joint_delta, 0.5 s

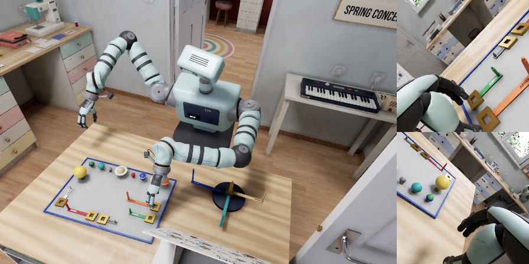R joints 56 147 -52 127 125 -39 33, 404 -463 133, 0 0 -100, 98 -20 0, 43, tips 13 11 105, 20 67 105, 5 68 105. L joints 104 28 -63 80 88 -109 109, 631 -30 74, 0 0 -100, -100 -6 0, 43, tips 13 -11 104, 20 -67 106, 5 -67 105. Torso joints 134. Base. Camera 1085 235 888, -72 -18 -67, -31 95 7

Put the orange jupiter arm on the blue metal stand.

R499500500500499501501501t500500500i500500500 L474495489505467523499501t500500500i500500500m500499500 B500500500
